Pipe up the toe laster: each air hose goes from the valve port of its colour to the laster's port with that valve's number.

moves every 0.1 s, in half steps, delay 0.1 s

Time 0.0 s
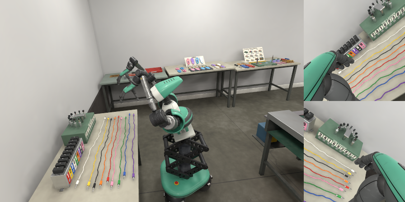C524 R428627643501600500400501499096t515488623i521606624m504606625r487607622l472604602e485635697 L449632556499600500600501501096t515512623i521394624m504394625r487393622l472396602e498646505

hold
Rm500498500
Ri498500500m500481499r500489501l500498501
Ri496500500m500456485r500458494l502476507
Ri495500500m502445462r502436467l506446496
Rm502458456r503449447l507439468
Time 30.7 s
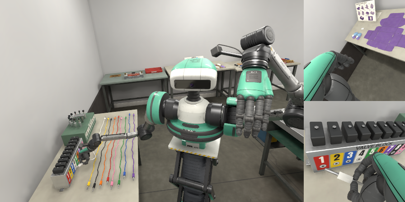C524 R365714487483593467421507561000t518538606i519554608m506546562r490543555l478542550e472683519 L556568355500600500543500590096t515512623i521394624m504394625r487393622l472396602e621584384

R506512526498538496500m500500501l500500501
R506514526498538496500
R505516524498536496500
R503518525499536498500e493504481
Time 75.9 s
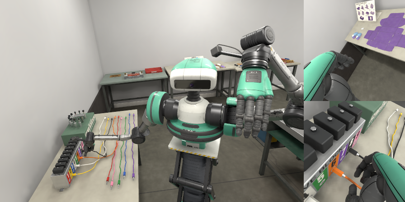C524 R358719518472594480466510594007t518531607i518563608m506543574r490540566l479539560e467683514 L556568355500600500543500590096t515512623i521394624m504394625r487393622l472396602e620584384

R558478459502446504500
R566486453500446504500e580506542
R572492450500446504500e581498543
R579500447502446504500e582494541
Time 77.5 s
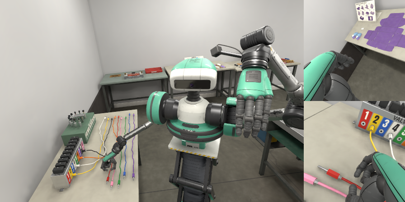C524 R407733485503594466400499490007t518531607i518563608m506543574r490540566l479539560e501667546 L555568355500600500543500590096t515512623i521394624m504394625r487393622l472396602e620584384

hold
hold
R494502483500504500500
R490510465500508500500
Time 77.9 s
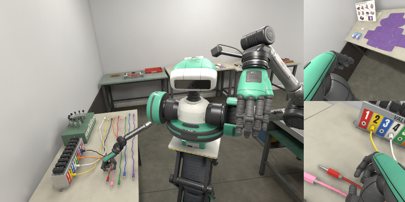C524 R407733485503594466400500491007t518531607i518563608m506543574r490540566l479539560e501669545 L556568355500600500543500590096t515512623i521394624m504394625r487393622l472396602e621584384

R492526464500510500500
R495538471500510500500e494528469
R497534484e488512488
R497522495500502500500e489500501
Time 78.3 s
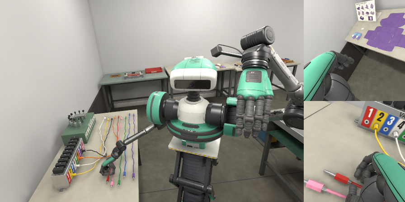C524 R405739477501594466400500498007t518531607i518563608m506543574r490540566l479539560e499675539 L556568355500600500543500590096t515512623i521394624m504394625r487393622l472396602e621584384

R500512500e495498503
R503508501t500501500
hold
hold
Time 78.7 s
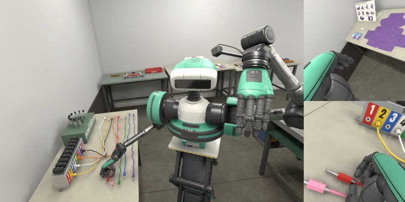C524 R405740477501594465400500498007t518531606i518563608m506543574r490540566l479539560e498674539 L556568355500600499543500590096t515512623i521394624m504394625r487393622l472396602e621584384

Rt499502500i500497500
Rt500504500i501495500
hold
Rt500504500i501495500
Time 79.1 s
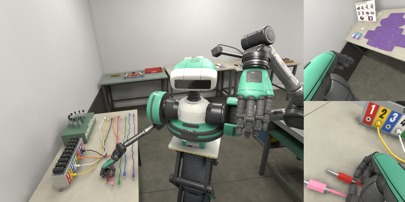C524 R405740477501594465400500498005t518532606i518560608m506543574r490540566l479539560e498674539 L556568355500600500543500590096t515512623i521394624m504394625r487393622l472396602e621584384

Rt500499500i500495500
Ri500495500
Ri500495500
Ri501495500
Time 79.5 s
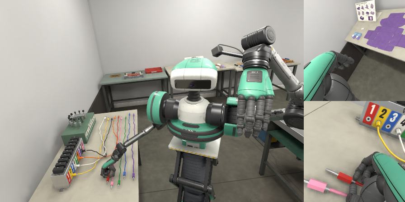C524 R405740477501594465400500498002t518532606i519555608m506543574r490540566l479539560e498674539 L556568355500600500543500590096t515512623i521394624m504394625r487393622l472396602e621584384

Ri501495499
Rt500505498i501496497
Rt502517492i503486490m500500498r500500497l500500498
Rt503526484i505478481m500500497
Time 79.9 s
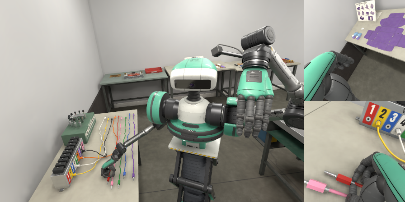C524 R405740477501594465400500498000t518533606i519552608m506543574r490540566l479539559e498674539 L556568355500600500543500590096t515512623i521394624m504394625r487393622l472396602e621584384

Rt503528481i506475478m500500497r500500497l501500497
R499496503m500500497r500500497
R499486503t504527481m500500497r500500497l501501498
R498470501t504527480m500500497r500500497l500500498
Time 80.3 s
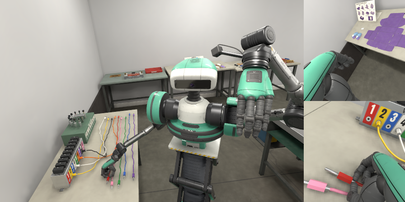C524 R405739477501594466400500498000t518536605i519552607m506543570r490540562l479539556e499674540 L556568355500600500543500590096t515512623i521394624m504394625r487393622l472396602e621584384

R500456500t504525483i506476480m500500497r500500497l500500498
R502452499t503521487i505479484m500500497l500500498
R502458499t502517490i504482488m500500497r500501497l500501498
R500474500t501514492i503485490m500500497l500501498
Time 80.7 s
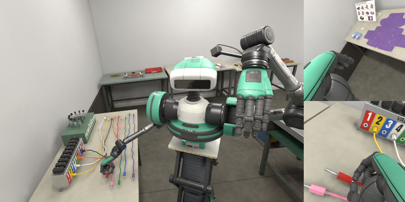C524 R405731477500594466400500498000t518536606i519552608m506543567r491540559l479540554e499672542 L556568355500600500543500590096t515512623i521394624m504394625r487393622l472396602e621584384

Rm500500497r499501498l500501498
hold
Rm500501498r499501499l500501499
R498498501
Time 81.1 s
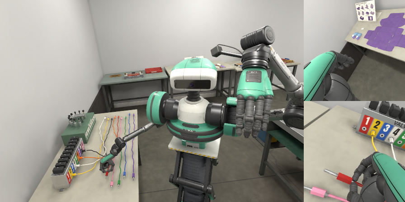C524 R405729477501594466400500498000t518535606i519552608m506544563r490541557l478541552e499671542 L555568355500600500543500590096t515512623i521394624m504394625r487393622l472396602e621584384

R491494500500508500500
R479488499499520498500t502515492m500501500r500502499e488512488
R470482497498528496500e478516486
R463480496499532498500e478526473
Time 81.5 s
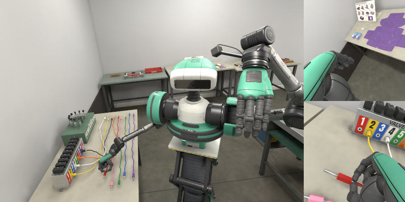C524 R401726477497594465401501511000t518535606i519552608m506545562r490543556l478542551e496674540 L556568355500600500543500590096t515512623i521394624m504394625r487393622l472396602e621584384

R460480495499536498500e482534458
R463482496498536496500t502517491i504484488e479536452
R467486496498536496500t502520488i504481485e477534451
R467490496501536497500t502519489i504481486
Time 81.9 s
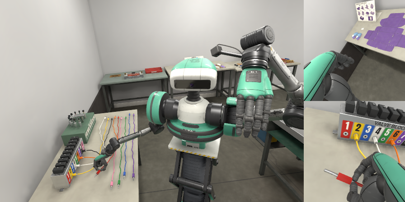C524 R392723476490593465407504537000t518535606i519552608m506545562r490543556l478542551e492681531 L556568355500600500543500590096t515512623i521394624m504394625r487393622l472396602e620584384

R466490494501536497500
R468492493498534496500t503522486i505479483
R471496494498534496500t504525483i506477480
R471496494499536498500t504527481i506475478
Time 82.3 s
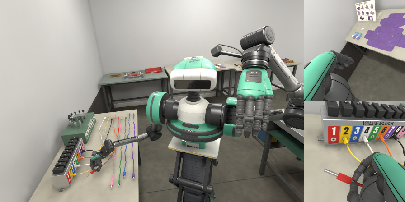C524 R385721475484593468420507560000t518535606i519552608m506545562r490543556l478542551e486686520 L556568355500600499543500590096t515512623i521394624m504394625r487393622l472396602e620584384

R471498494499536498500t504524484i506477481e472518438
R471500494499536498500t504526481i506475478
R473504495500536496500t503523484i505478481m500500499l500500499
R475506494500536496500t502519488i504481485
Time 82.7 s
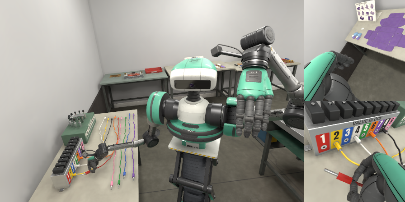C524 R379721474477593473440509579000t518536606i519552608m506545562r490543556l478542551e480689507 L556568355500600500543500590096t515512623i521394624m504394625r487393622l472396602e620584384

R475508494499536498500i504481486
R475508494499534498500t502515491i503485489
R477510493498534496500
R478514495498536496500m500500501
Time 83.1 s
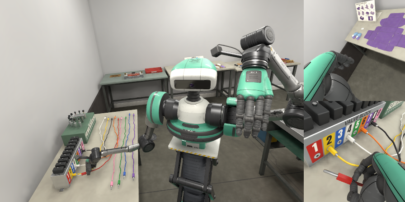C524 R373723473473594478463511592000t517535606i519552609m506545562r490543555l478542550e472689496 L556568355500600500543500590096t515512623i521394624m504394625r487393622l472396602e620584384

R478516495499536498500
R478518495499534498500
R475524494498530496500
R471530496499522498500t502517491i503484488l501500501
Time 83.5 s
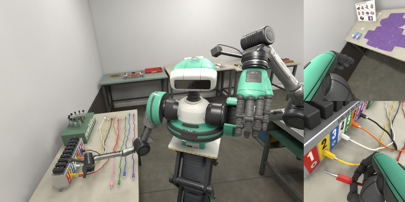C524 R368728472470594484487512598000t517535606i519552609m506545562r490543555l478542550e465686486 L556568355500600500543500590096t515512623i521394624m504394625r487393622l472396602e620584384

R474530497500512500500t502519488i504481485
R481526498t503522486i505479483
R488512499t504525483i506477480
R497504499500500500500t504524484
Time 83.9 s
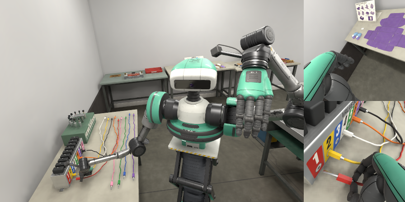C524 R363733472469594486493512599000t517535606i519552608m506545562r490544556l478542551e460683483 L555568355500600500543500590096t515512623i521394624m504394625r487393622l472396602e620584384

Rt503520488i505481485m500501499r500500499l500501499
Rt502516491i504484489
R500500500t502515492i503485490m500500499
R493502503i503485489m500499500
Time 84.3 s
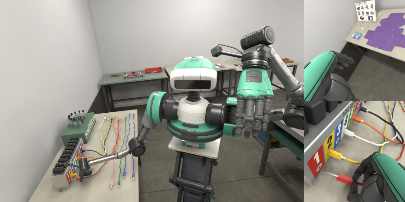C524 R363734472469594486493512599000t517535607i519552609m506546562r490543555l478543550e460683483 L556568355500600500543500590096t515512623i521394624m504394625r487393622l472396602e620584384

R485504505
R482502504
R485498501
R486492493
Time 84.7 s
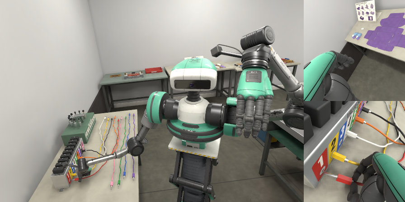C524 R360734472470594486493512599000t517535607i519552609m506545562r490543555l478543550e457682482 L556568355500600500543500590096t515512623i521394624m504394625r487393622l472396602e620584384

R486488489
Rt503518489i504482486m500500501r500500501l500499501
Rt504521487i504480484
Rt504523484i505478481
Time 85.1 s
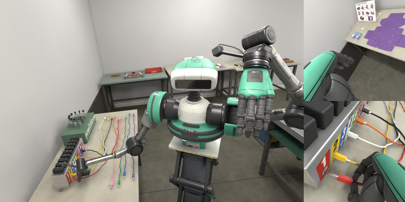C524 R360733472470594486493512599000t516535606i519552609m506545562r490543556l478542551e456681481 L556568355500600499543500590096t515512623i521394624m504394625r487393622l472396602e621584384

Rt505526482i506476478
Rt506528480i507474476l501500500
R489494496t506528478i507473474
R498494496t506528478
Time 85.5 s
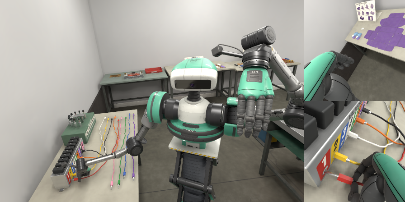C524 R360733471470594486493512599000t516536606i519552609m506545563r490543556l478542551e456681481 L556568355500600500543500590096t515512623i521394624m504394625r487393622l472396602e620584384

R509498500
R513506505
R513510509t506526481i507474477
R508504507t505523484i506477481m500501499r500500499l500501499
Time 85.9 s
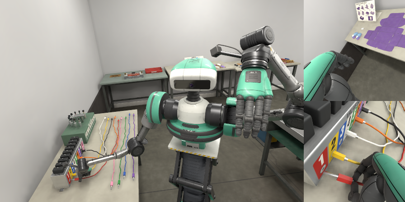C524 R362734472469594486493512599000t516537606i519552608m506545563r490543556l478542551e459683482 L555568355500600500543500590096t515512623i521394624m504394625r487393622l472396602e620584384

R504500505t504519488i505480485m500501498r500501498
Rt503515491i504483488
Rt503514492i503484489
Rm500500501r500499500
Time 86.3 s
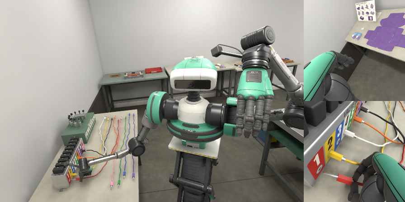C524 R362734473469594486493512599000t516536607i519552609m506546561r490544555l478543550e460683483 L556568355500600500543500590096t515512623i521394624m504394625r487393622l472396602e620584384

R497502504
R495504507
hold
Ri503484489m500499501r500500501l501499501
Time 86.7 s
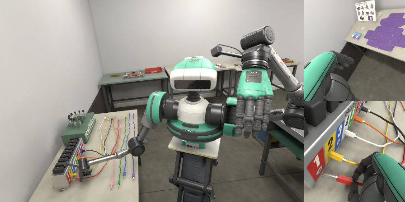C524 R362735473469594486493512599000t516535607i520552609m506546562r490543555l478543550e459683483 L556568355500600500543500590096t515512623i521394624m504394625r487393622l472396602e620584384

hold
hold
R495500503
R491498504
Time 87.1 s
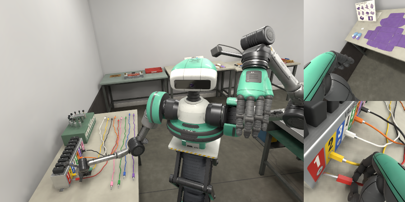C524 R361735474469594486493512599000t516535607i519552609m506545563r490543556l478542551e459683483 L556568355500600500543500590096t515512623i521394624m504394625r487393622l472396602e620584384

R487498502
R487498500t503518489i504482486
R490496494t504521487i505480484
R492492488t505524484i506478481
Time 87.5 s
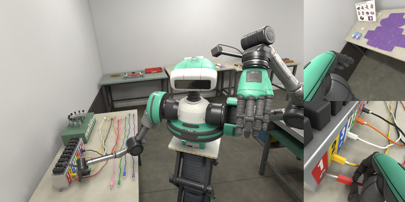C524 R359734473469594486493512599000t516535607i519552609m506545563r490543556l478542551e457681482 L556568355500600500543500590096t515512623i521394624m504394625r487393622l472396602e620584384

R492490488t505526481i506476478
R492490488t506528479i507474475
Rt506529478i507473474
hold
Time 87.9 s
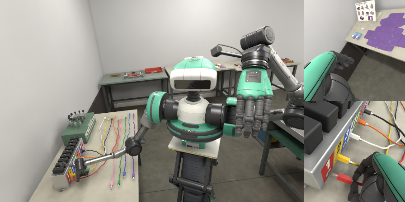C524 R358733471470594486493512599000t516536606i519552609m506545563r490543556l478542551e455680481 L555568355500600500543500590096t515512623i521394624m504394625r487393622l472396602e620584384

R499498498
hold
hold
R490498498
R480498496
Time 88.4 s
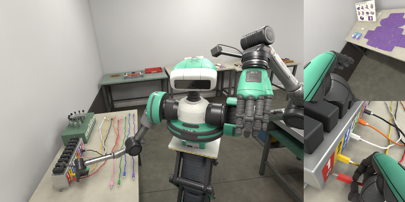C524 R357733471470594486493512599000t516537606i519553609m506545563r490543556l478542551e455680480 L556568355500600500543500590096t515512623i521394624m504394625r487393622l472396602e620584384

R473494495
R466492494
R471492494
R467488496
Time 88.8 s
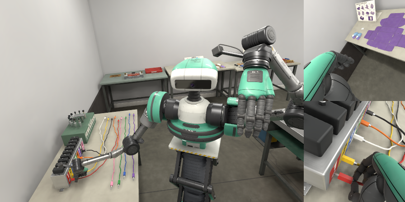C524 R355732470470594486493512599000t516537606i519554609m506545563r490543556l478542551e451676478 L557568355500600499543501590096t515512623i521394624m504394625r487393622l472396602e621584384

R470492497
R474492497
R487494500
R495498503
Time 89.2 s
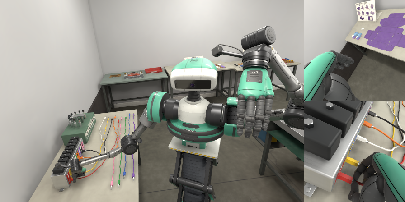C524 R353732470470594486493512599000t516538606i519554609m506545563r490543556l478542551e449675478 L556568355500600500543500590096t515512623i521394624m504394625r487393622l472396602e620584384

R500500504
R506500504
hold
hold
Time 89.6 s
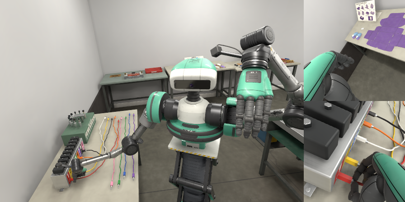C524 R353732470469594486493512599000t516538606i519553609m506545563r490543556l478542551e451677479 L555568355500600500543500590096t515512623i521394624m504394625r487393622l472396602e620584384

R504500503
hold
Rt506527479i507472475
Rt505521486i505479483m500499503r500499502l500499501
Rt502506496i501495494m500499506r500499504l501499503
